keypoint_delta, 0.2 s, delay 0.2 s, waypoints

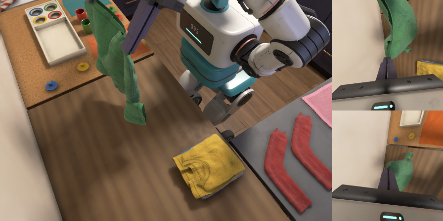R -206 364 583, -52 79 -32, 67 61 41, 3. L -88 363 392, -52 79 -33, 67 62 41, 3. Base. Camera 808, -1 86 52, 100 1 0

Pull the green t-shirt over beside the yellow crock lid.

R500501502503501499497496495 L499500499498498498504503502 B500500500
